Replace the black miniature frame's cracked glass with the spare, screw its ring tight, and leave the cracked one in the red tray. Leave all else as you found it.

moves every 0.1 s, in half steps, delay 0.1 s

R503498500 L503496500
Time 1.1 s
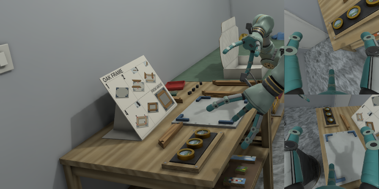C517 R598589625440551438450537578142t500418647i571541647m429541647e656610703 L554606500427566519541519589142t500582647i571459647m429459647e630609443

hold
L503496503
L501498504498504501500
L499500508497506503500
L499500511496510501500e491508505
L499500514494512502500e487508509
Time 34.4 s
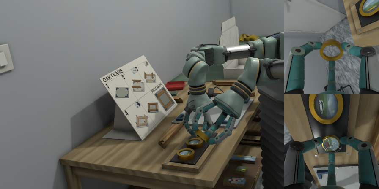C517 R539635560500600500455500589047t500468646i528516646m474515646e557580628 L533609493427564478522553582052t500534646i530483646m471484646e620557452

R501462502
R501466502
R503478503 Li474518487
hold
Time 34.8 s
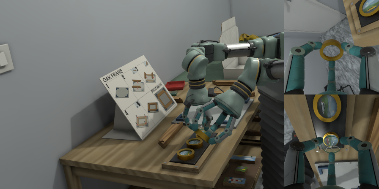C517 R539630560500600500455500589047t500468646i528516646m474515646e557576628 L533609493427564478522553582052t500534646i530483646m471484646e620557452

hold
hold
R501486528501502502500
R500476561501504504500
R497472603502506506500e499488594
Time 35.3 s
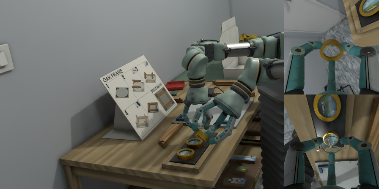C517 R539629561500600500455500589047t500468646i528516646m474515646e557575629 L533609493427564478522553582052t500534646i530484646m471484646e620557452

R495476631e504492621
R494482648503504503500e512494633
R493484651503502503500e520492633
R495486650503502503500e529494631
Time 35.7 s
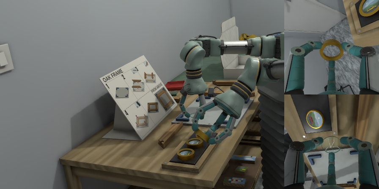C517 R538625581497600501458498591047t500468646i528516646m474515646e558572649 L533609493427564478522553582052t500534646i530484646m471484646e620557452

R495488650503502503500
R496490651503504503500
R497492653503504503500
R499492652503504503500
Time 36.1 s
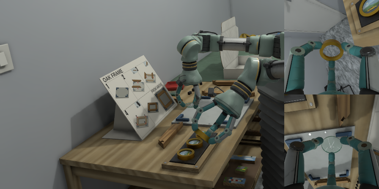C517 R536623608494600502459496591047t500468646i528516646m474515646e564571672 L533609493427564478522553582052t500534646i530484646m471484646e620557452

R499492652503502503500
R500494650503502503500
R500494650503502503500
R503496651504504505500
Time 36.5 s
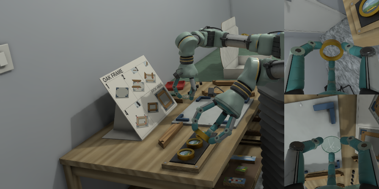C517 R536622635492600504461494592047t500468646i528516646m474515646e576570693 L533609493427564478522553582052t500534646i530484646m471484646e620557452

R503496651
R503496651504502505500
R500496650503502503500 Li473517487m525515488
R502498649503504503500i490493496m511492496
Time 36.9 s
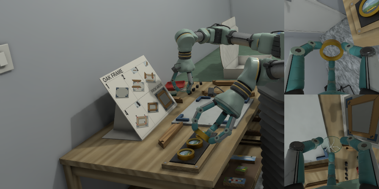C517 R536622661490599505463492592047t500468646i528516646m474515646e591571708 L533609493427564478522553582052t500534646i530484646m471484646e620557452

R502498649503504503500
R502498649
R500498650504502502500
R500500650504504502500
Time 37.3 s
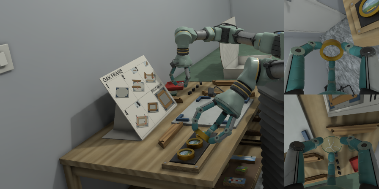C517 R536622688489599506464490593047t500468646i528516646m474515646e605573717 L533609493427564478522553582052t500534646i530484646m471484646e620557452

R499500649
R496498649501504502500
R496498649500504500500
R496502649502504499500
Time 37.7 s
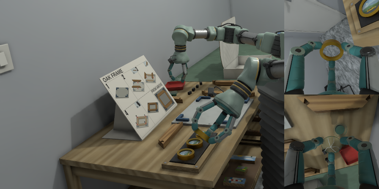C517 R536622714488599507466489593047t500468646i528516646m474515646e612575721 L533609493427564478522553582052t500534646i530484646m471484646e620557452

R497506646502504499500
R496510633500504497500
R497516616499506496500
R497522585500506494500
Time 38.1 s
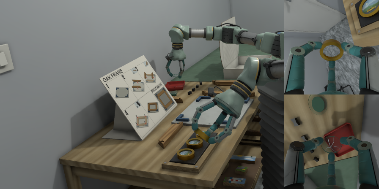C517 R535624741490599507469490594047t500468646i528516646m474515646e609575720 L533609493427564478522553582052t500534646i530484646m471484646e620557452

R497524555500506494500
R498516525
R501506507500502497500
hold
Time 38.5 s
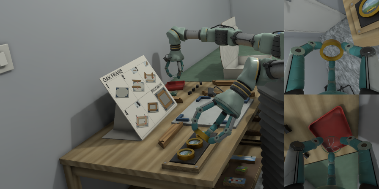C517 R535628753494600506471492596047t500468646i528516646m474515646e600575715 L533609493427564478522553582052t500534646i530484646m471484646e620557452

hold
hold
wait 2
R502496496
R500494494
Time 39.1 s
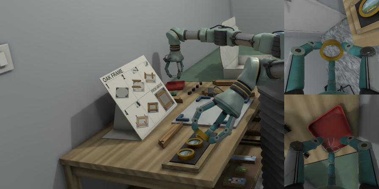C517 R535629753494600506472493596047t500468646i528516646m474515646e599575714 L533609493427564478522553582052t500534646i530484646m471484646e620557452

hold
hold
hold
R502512496
R500528494500498500500
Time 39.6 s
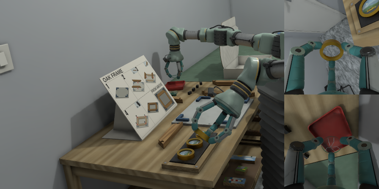C517 R534628753494600506472493596047t500468646i528516646m474515646e599575714 L533609493427564478522553582052t500534646i530484646m471484646e620557452

R499542493
R499544493
R500542494501498502500
R503536497
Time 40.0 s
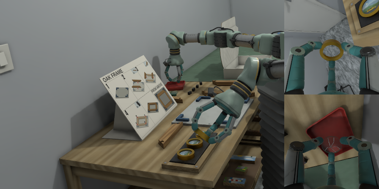C517 R534635752495600506471493595047t500468646i528516646m474515646e599578714 L533609493427564478522553582052t500534646i530484646m471484646e620557452

R503526497
R503516497
hold
hold
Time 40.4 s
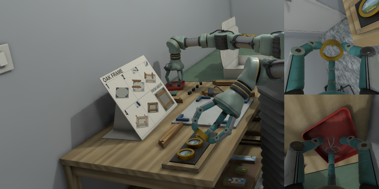C517 R533641752494600506470492595047t500468646i528516646m474515646e600580715 L533609493427564478522553582052t500534646i530484646m471484646e620557452

hold
hold
Ri490495497m511493496
hold
R504496499
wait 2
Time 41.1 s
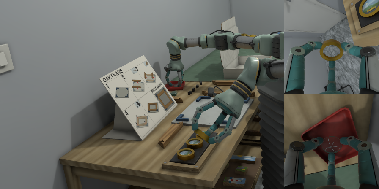C517 R534641752494600506470492595047t500468646i528516646m474515646e600581715 L533609493427564478522553582052t500534646i530484646m471484646e620557452

hold
R503494497t500507498i492495498m508494497
R503492497t500502499i497498499m503498499
R503482497t500499500i501500500m499500500
R503472497t500498500i502501500m498501500
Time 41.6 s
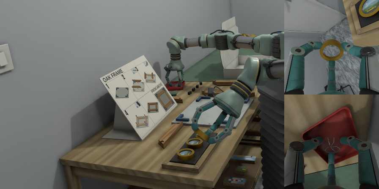C517 R534641752494600506470492595048t500467646i528516646m473515646e600580715 L533609493427564478522553582052t500534646i530484646m471484646e620557452

R503454497t500497500i503502500m497502500
R501442492t500496500i503502500m497502500
R492436460496500498500t500490500i509505500m490506500
R482444421493500495500m491506500
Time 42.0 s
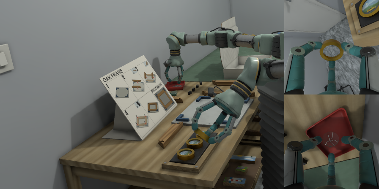C517 R534634751494600506470492595056t500463646i532518646m470517647e600578715 L533609493427564478522553582052t500534646i530484646m471484646e620557452

R473464383493500492500
R470484367493500492500
R470496370495500494500t500499500i501501500 Lt501479492i473517486m525514489
R474502385496500495500
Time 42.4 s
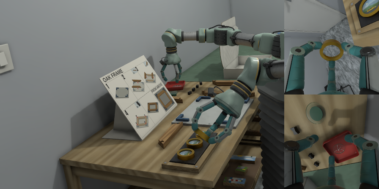C517 R528628732498600502470497595073t500456646i539522646m462522647e599574714 L533609493427564478522553582052t500534646i530484646m471484646e620557452

R482510415497500497500
R488518444496500498500
R495516473
hold
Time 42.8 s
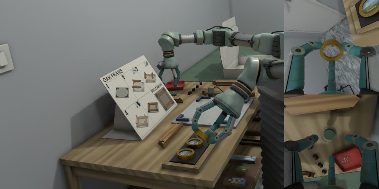C517 R525631718500600501470499595073t500455646i539522646m462522647e596575712 L533609493427564478522553582052t500534646i530484646m471484646e620557452

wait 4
R503498500
hold
hold
hold
R502516493t500504500i497498500m504498500
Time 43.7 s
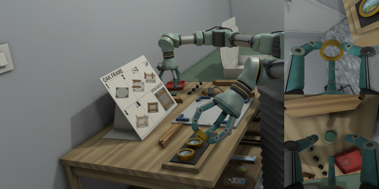C517 R525632717500600500470500595073t500455646i539522646m462522647e595576712 L533609493427564478522553582052t500534646i530484646m471484646e620557452

R502534487t500505500i496498500
R504546486t500505500i496498500m504497500
R504540489t500505500i496498500m504497500
R503528495t500505500i496498500m504497500
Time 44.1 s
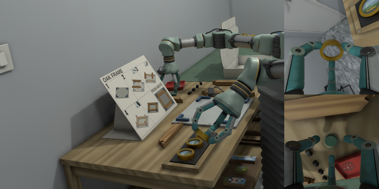C517 R525638716500600500470500595064t500460646i535520646m465520647e596578712 L533609493427564478522553582052t500534646i530484646m471484646e620557452

R503516497t500505500i496498500m504498500
R502506499t500505500i496498500m505498500
Rt500505500i496498500m505498500
Rt500505500i496497500m504498500
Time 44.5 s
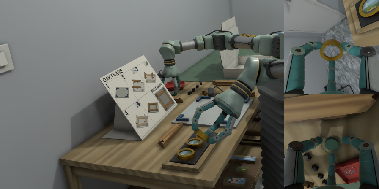C517 R525641715500600500470500595053t500467646i531518646m470517647e596580712 L533609493427564478522553582052t500534646i530484646m471484646e620557452

Rt500499500i496497500m504497500
Rt500501500i499499500m502499500
Rt500505499i495497499m506496498
R503492497t500509497i491496497m509494496
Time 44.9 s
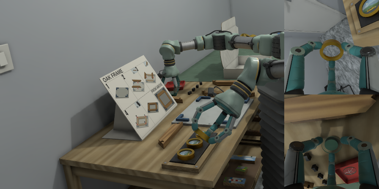C517 R525641715499600500470500595050t500467647i529516647m472516647e596580712 L533609493427564478522553582052t500534646i530484646m471484646e620557452

R503486497t500510497i489494496m511493496
R504474499
R503464500
R503460500
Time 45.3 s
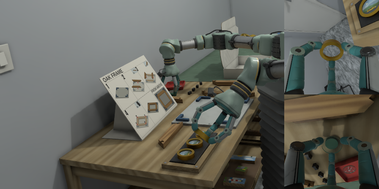C517 R525639715499600500470500595047t500469646i528516646m473516646e596579712 L533609493427564478522553582052t500534646i530484646m471484646e620557452

R502464499
R503476497
hold
hold
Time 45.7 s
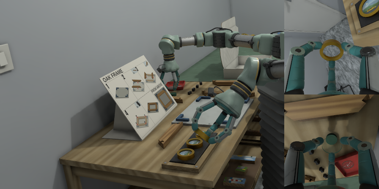C517 R525634715499600500470500595047t500469646i528516646m473516646e596577712 L533609493427564478522553582052t500534646i530484646m471484646e620557452

hold
R505488490502498511500
R510476478505498524500
R519460446507496536500
R530450416508496540500
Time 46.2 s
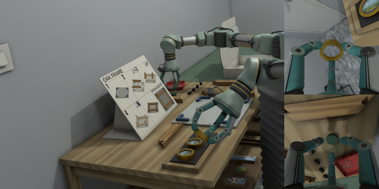C517 R525633714494600501469497595047t500469646i528516646m473516646e599577715 L533609493427564478522553582052t500534646i530484646m471484646e620557452

R537444386506496537500 Lt501478492m524514489
R539442371503496531500
R538446364501496523500
R537450362500496518500
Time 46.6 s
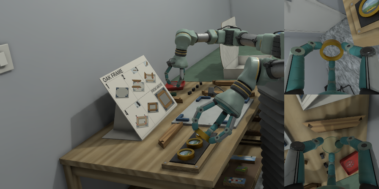C517 R530624697471596505469486594047t500469646i528516646m473516646e611578721 L533609493427564478522553582052t500534646i530483646m471484646e620557452

R534456359499496517500
R532462356499496517500
R526472353497496515500
R519480354496496514500
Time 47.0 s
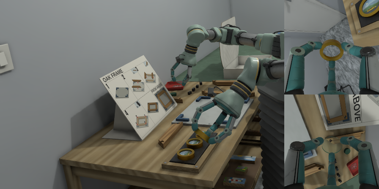C517 R535616672460592505469482593047t500469646i528516646m473516646e607576719 L533609493427564478522553582052t500534646i530483646m471484646e619557452

R512490352496496511500
R509496352495496510500e403478425
R504502351494494508500
R502508353495494507500
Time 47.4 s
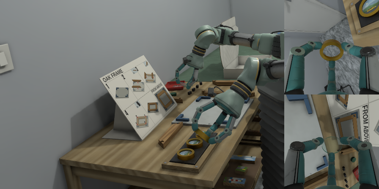C517 R537614646453588503469481593047t500469646i528516646m473516646e592572709 L533609493427564478522553582052t500534646i530483646m471484646e619557452

R502514353495494504500
R502516353496496501500
R504518351497496497500
R505518353498496494500
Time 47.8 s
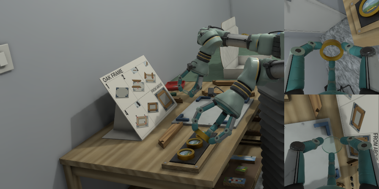C517 R537616620451587499466482592047t500469646i528516646m473516646e574570690 L533609493427564478522553582052t500534646i530483646m471484646e619557452

R508520353499494490500
R509520355498494486500
R510522356500494482500
R512524358499496477500e466526357
